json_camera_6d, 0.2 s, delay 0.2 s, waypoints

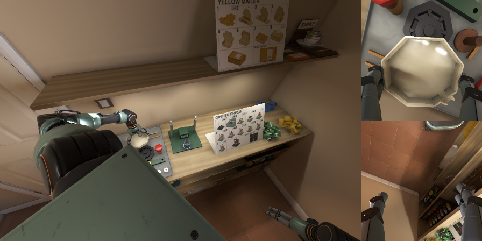R 447 435 509, 17 51 85, -75 -49 44, 126, tips 0 -75 146, 12 74 147, -12 74 147. L -304 132 888, 0 67 74, -75 49 -44, 126, tips 0 74 145, 12 -72 147, -12 -72 147. Base. Head 41 48. Camera 1705, 0 -67 -74
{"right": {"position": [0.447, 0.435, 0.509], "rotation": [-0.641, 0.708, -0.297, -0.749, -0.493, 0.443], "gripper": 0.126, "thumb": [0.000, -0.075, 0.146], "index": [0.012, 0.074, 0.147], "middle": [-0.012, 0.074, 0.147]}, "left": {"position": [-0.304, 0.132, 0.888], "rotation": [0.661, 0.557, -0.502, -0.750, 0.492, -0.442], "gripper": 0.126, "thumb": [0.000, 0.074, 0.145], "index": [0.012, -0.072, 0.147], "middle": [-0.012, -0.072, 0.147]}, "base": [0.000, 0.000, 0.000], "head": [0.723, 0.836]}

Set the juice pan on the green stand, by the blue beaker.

{"right": {"position": [0.448, 0.435, 0.509], "rotation": [-0.641, 0.708, -0.296, -0.749, -0.494, 0.442], "gripper": 0.126, "thumb": [0.000, -0.075, 0.146], "index": [0.012, 0.074, 0.147], "middle": [-0.012, 0.074, 0.147]}, "left": {"position": [-0.264, 0.127, 0.880], "rotation": [0.860, 0.378, -0.342, -0.510, 0.638, -0.577], "gripper": 0.113, "thumb": [0.000, 0.049, 0.151], "index": [0.012, -0.051, 0.151], "middle": [-0.012, -0.053, 0.152]}, "base": [0.000, 0.000, -0.001], "head": [0.721, 0.837]}
